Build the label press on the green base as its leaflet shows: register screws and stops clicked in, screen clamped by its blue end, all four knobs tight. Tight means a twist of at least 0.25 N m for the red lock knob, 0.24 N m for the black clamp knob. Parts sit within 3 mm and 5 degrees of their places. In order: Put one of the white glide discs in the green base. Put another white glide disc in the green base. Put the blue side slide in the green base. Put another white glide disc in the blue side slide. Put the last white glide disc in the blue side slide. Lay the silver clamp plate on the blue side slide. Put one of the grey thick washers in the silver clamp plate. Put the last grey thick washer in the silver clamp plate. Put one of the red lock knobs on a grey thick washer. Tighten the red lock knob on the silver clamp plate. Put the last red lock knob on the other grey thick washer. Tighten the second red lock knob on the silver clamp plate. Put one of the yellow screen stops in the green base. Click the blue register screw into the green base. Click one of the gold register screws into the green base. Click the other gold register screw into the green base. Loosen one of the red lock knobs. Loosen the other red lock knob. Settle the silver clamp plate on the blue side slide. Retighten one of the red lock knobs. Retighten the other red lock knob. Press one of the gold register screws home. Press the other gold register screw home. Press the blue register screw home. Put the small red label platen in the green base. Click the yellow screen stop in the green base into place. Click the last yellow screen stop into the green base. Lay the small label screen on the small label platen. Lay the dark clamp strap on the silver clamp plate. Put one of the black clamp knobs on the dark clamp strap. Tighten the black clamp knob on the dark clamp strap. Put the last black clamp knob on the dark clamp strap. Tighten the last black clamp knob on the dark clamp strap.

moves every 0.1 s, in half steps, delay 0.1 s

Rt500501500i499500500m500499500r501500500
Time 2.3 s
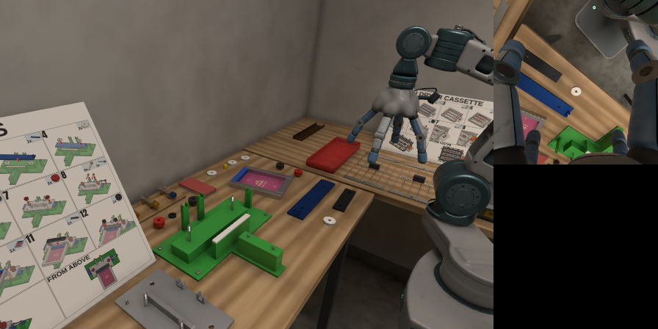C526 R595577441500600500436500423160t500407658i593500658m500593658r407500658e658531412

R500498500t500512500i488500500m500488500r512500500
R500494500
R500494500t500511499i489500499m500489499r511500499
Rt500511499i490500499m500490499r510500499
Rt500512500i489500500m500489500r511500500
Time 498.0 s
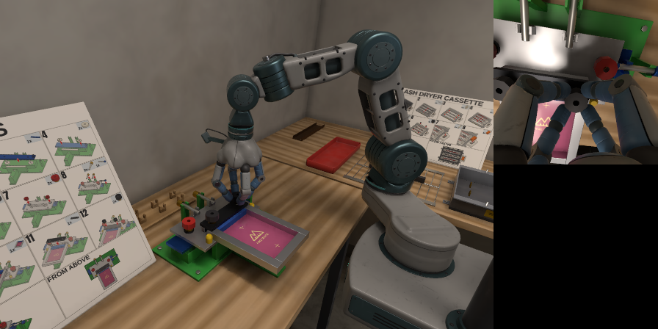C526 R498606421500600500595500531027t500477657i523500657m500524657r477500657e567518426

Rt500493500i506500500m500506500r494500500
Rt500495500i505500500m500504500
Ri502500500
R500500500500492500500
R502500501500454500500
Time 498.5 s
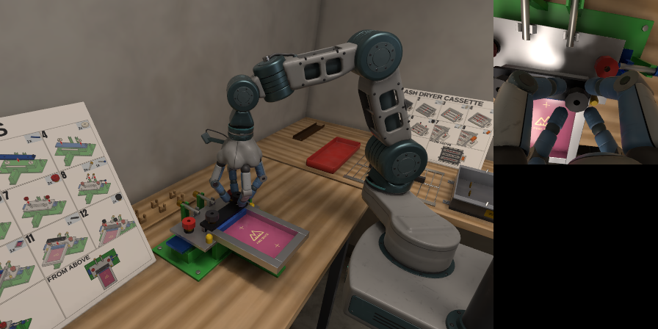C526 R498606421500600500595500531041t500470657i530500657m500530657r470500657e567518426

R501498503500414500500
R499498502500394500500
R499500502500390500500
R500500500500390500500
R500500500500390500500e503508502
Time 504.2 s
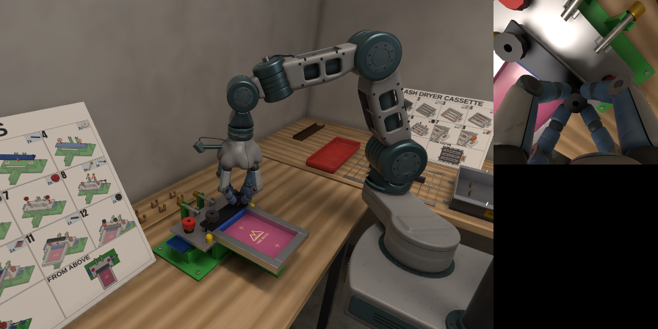C526 R498606421500600500568500573024t500479657i521500656m500521657r479500657e566518426

R500498500500566500500
R500498500500524500500
hold
hold
Rt500509496i486499493m500485493r515499493
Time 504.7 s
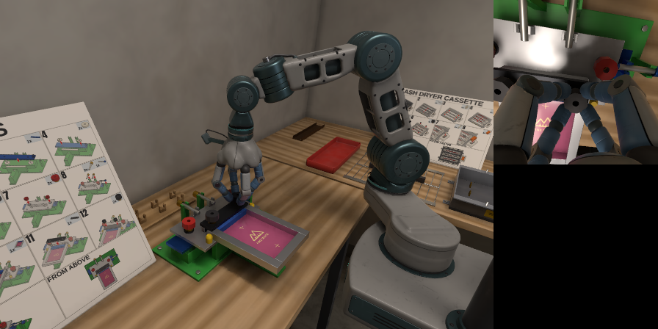C526 R498606421500600500595500531024t500479657i521500656m500521657r479500656e567519426

Rt500503499i495500498m500495498r505500498
Rt500499500i501500500m500501500r499500500
Rt500497500i503500500m500503500r497500500
Rt500495500i505500500m500505500r495500500
Rt500494500i506500500m500506500r494500500
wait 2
R500500500500492500500
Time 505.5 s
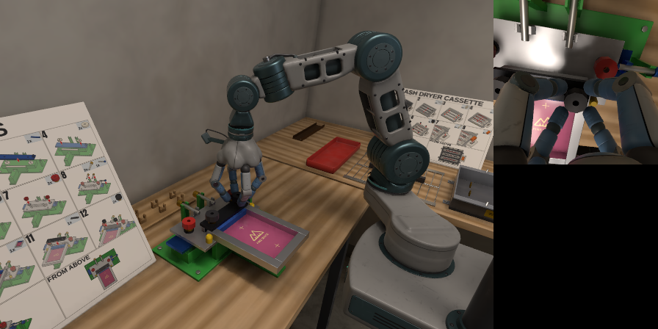C526 R498606421500600500595500531038t500471657i528500657m500528657r471500657e567518426

R500500500500454500500
R500498500500414500500
R500498500500394500500
R500498500500390500500
R500500500500390500500
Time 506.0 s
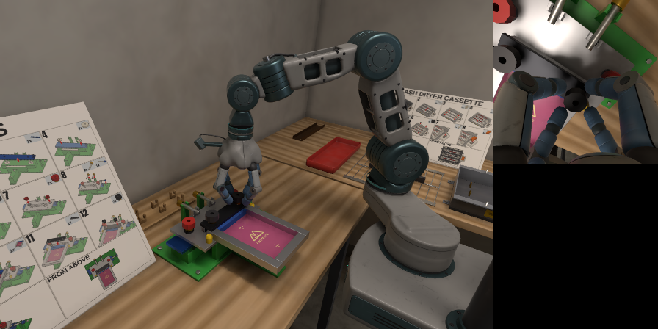C526 R498606421500600500566500575040t500470657i530500657m500530657r470500657e567518426

R500500500500390500500
R500500500500388500500e503504502
R502500501500388500500
R503500499500390500500
R498500499500390500500
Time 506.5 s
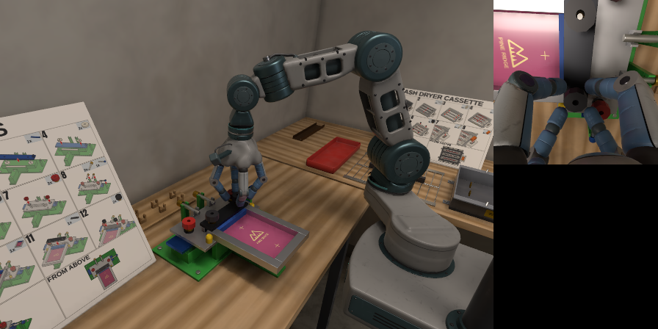C526 R498606421500600500470500595040t500470657i530500657m500530657r470500657e567518427

R498500499500390500500
R500500500500390500500
R500500500500390500500
R500500500500388500500
R500500500501388498500
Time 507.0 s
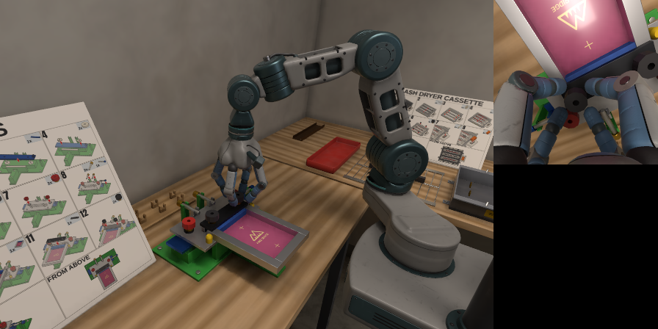C526 R498606421500600500403500524040t500470657i530500657m500530657r470500657e567518427

R500500500501390498500e500506500
R500500500500390500500
R502498501500390500500
R500498500500390500500
R498500499500390500500
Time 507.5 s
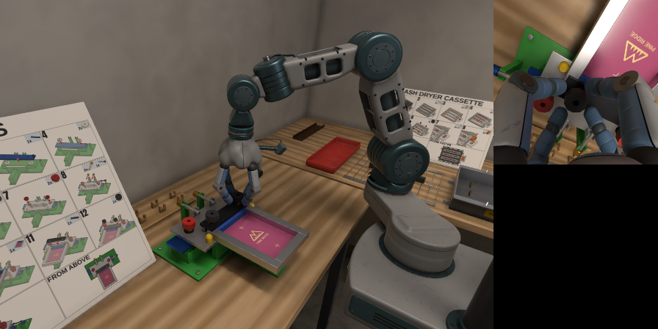C526 R498605421500600500430500429040t500470657i530500657m500530657r470500657e567518426

R500500500500390500500
R500500500500390500500
R500502500500388500500
R500504500500396500500t500504500i496500500m500496500r504500500
R500502500500436500500
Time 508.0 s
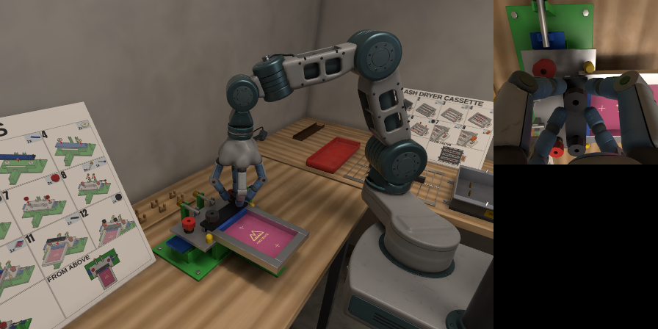C526 R498606421500600500524500403040t500470657i530500657m500530657r470500657e566518426

R500500500500476500500t500504500m500496500r504500500
Rt500504500i496500500m500496500r504500500
Rt500504500i496500500m500496500r504500500
Rt500504500i496500500m500496500r504500500
Rt500499500i501500500m500499500r499500500
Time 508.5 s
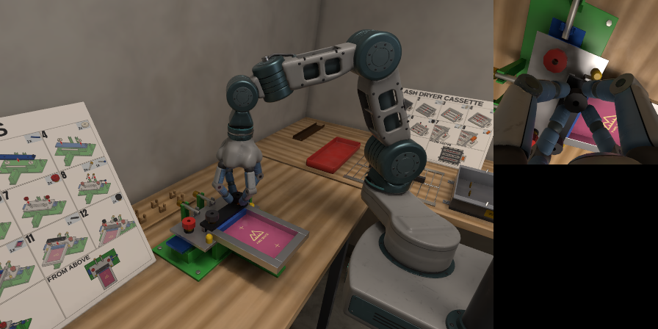C526 R498606421500600500551500414028t500477657i524500657m500524657r476500657e566518426

Rt500505498i493500497m500492497r507500497
Rt500510495i485500493m500484493r516500493
Rt500514493i480500489m500479489r521500489
R500500500500508500500i481500490
R500500500500546500500r519500490
R500500500502586501500i482500491e504506500
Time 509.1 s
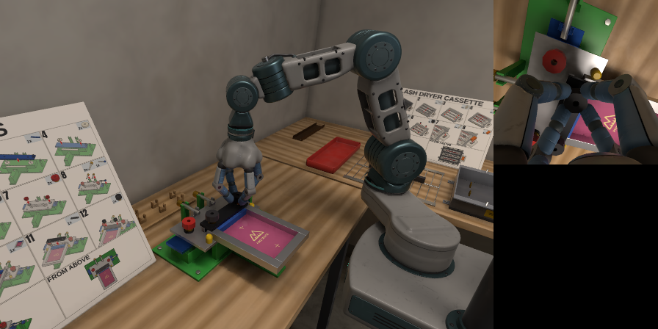C526 R498606421500600500546500411024t500478656i522500656m500522657r478500656e566518426

R500500500502606501500
R500498500500612500500
R500500500498612499500
R500500500500610500500
R500500500500610500500
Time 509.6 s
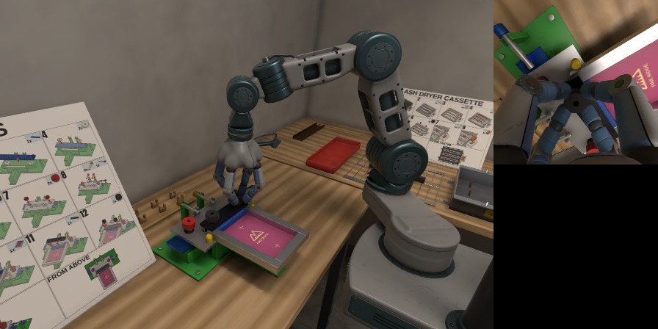C526 R498606421500600500451500413024t500478656i522500656m500522657r478500656e566518426

R500500500500612500500
R500500500500612500500
R500500500500610500500
R500500500500610500500
R500500500500612500500e503508502
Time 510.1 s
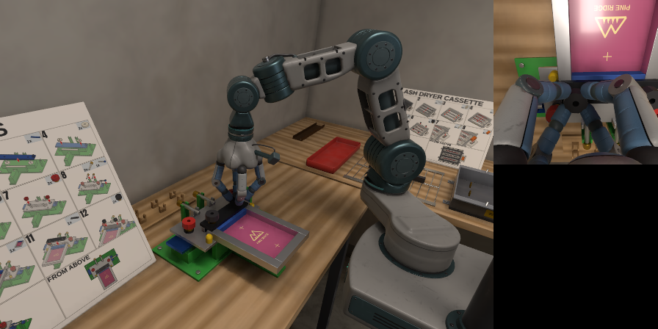C526 R498606421500600500400500496024t500478656i522500656m500522657r478500656e566518426

R500500500500612500500
R500500500500610500500
R500500500498610499500
R500500500500610500500
R500500500500610500500
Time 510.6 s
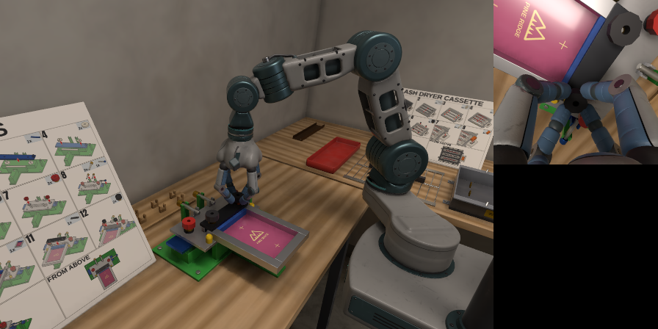C526 R498606421500600500445500584024t500478656i522500656m500522657r478500656e566518426

R500500500500612500500
R500500500500612500500
R500500500500610500500e503506502
R500500500500610500500
R502500501500612500500
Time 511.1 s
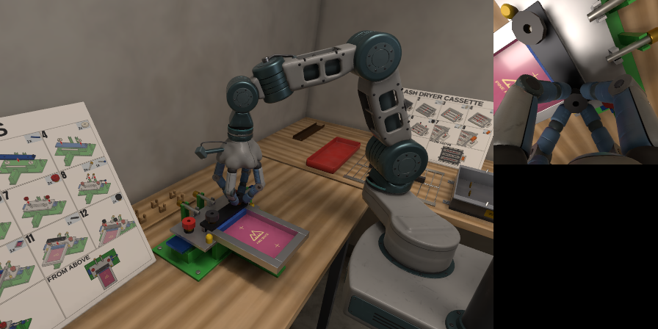C526 R498606421500600500543500590024t500478656i522500656m500522657r478500656e566518426

R500500500500612500500
R500500500502604501500
R500500500500564500500
R500500500500524500500
hold
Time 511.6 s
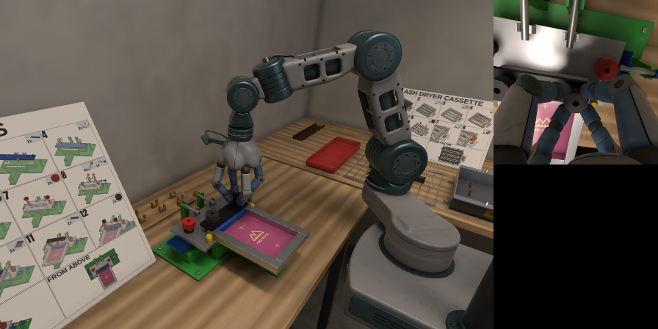C526 R498606421500600500595500532024t500478656i522500656m500522657r478500656e566518426

hold
Rt500509496i486500493m500485492r514500493
Rt500503499i495500498m500495498r505500498
Rt500499500i501500500m500501500r499500500
Rt500497500i503500500m500503500r497500500
Rt500495500i505500500m500505500r495500500
hold
Rt500497500m500504500r497500500
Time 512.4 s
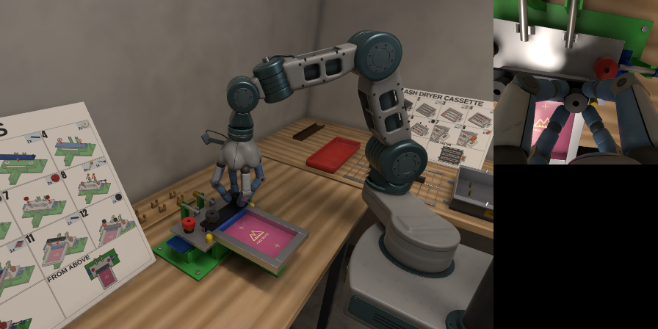C526 R498606421500600500595500531033t500474657i526500656m500526657r474500657e566518426

Rt500498500i502500500r498500500
R500498500500492500500r498500500
R500496500500454500500t500498501i502500501
R500496500500414500500r499500501e503504502
R502498501500394500500
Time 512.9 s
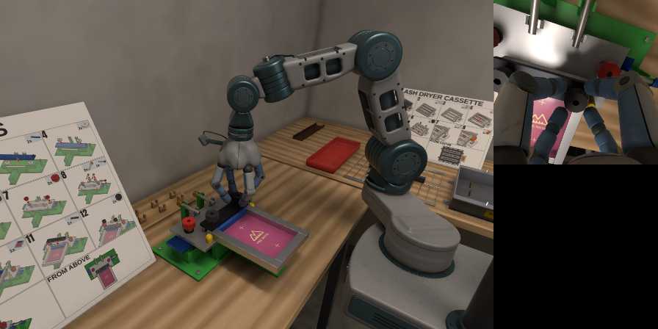C526 R498606421500600500585500552040t500471657i529500657m500529657r471500657e566518426

R502498501500390500500m500501500
R500498500500388500500
R498500499500388500500
R500500500500390500500
R500500500498390499500
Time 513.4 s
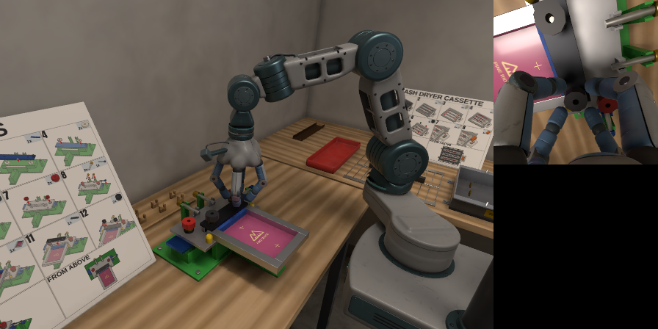C526 R498606421499600500500500600041t500470658i530500657m500530657r470500658e567518426

R500500500498390499500
R500500500500390500500
R500500500500390500500
R500500500500388500500
R500500500500388500500e502506501
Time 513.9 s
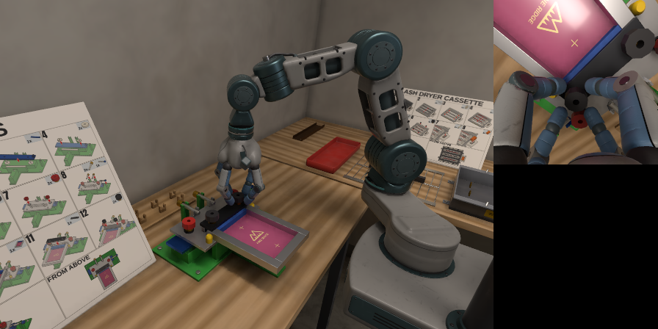C526 R498606421500600499415500552041t500470658i530500657m500530657r470500658e567518427

R500500500500390500500
R500500500500390500500
R498500499500390500500
R500500500500390500500
R500498500500390500500
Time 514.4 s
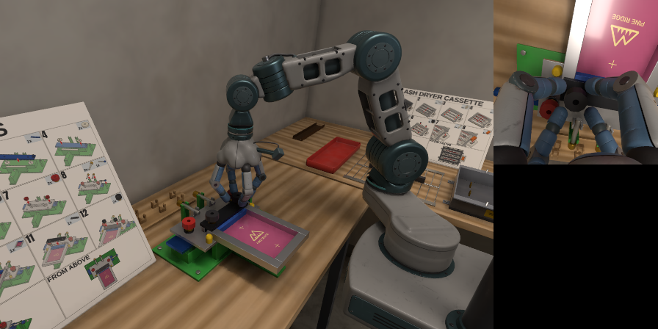C526 R498606421500600500411500454041t500470658i530500657m500530657r470500658e566518427

R500500500500390500500
R500500500500390500500
R500500500500388500500
R500500500500388500500
R501504498500390500500e504506500
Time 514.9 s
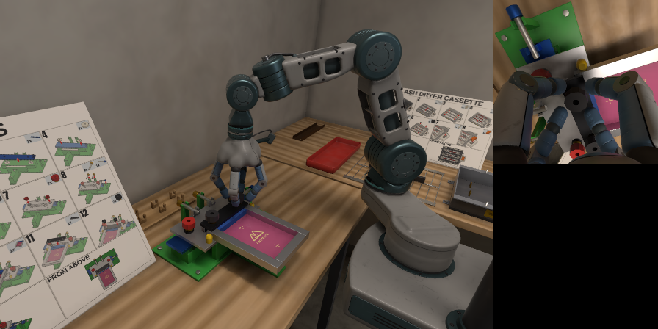C526 R498606421501600500494500400041t500470658i530500657m500530657r470500658e566518427

R501504498500398500500t500505500i495500500m500496501r506500500
R502502501500436500500
R499502502501476503500t500506500i495500500m500495500r506500500
Rt500506500i495500500m500494500r506500500
R502498501500500500500t500506500i495500500m500494500r503500500
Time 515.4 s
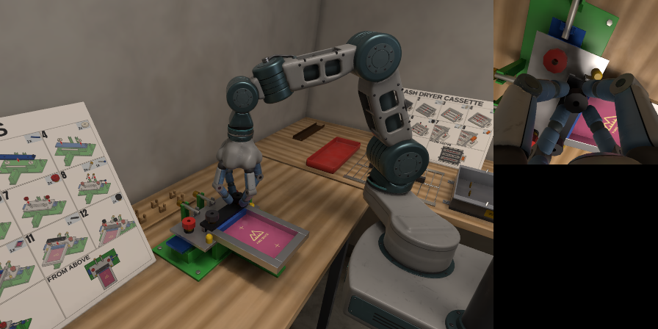C526 R498606421500600500551500414031t500476658i525500658m500526658r476500658e566519426

Rt500502500i499500500m500499500r503500499
Rt500506497i491500496m500491496r511500495
Rt500511494i485500492m500484492r517500491
R500500500500508500500i484500492m500484492r518500491
R501500498500546500500i485500493r517500492
